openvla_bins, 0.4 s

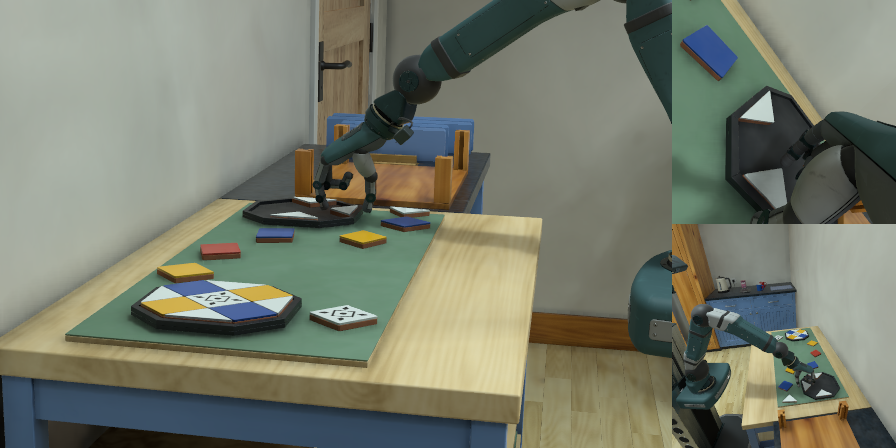R 15 -34 1817, 2 92 39, -98 -6 19, 36, tips 15 12 125, 15 82 125, 6 44 74. Camera 408, 2 -97 -22

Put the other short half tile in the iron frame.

130 118 126 126 130 129 93 128 129 128 128 128 128 128 128 128
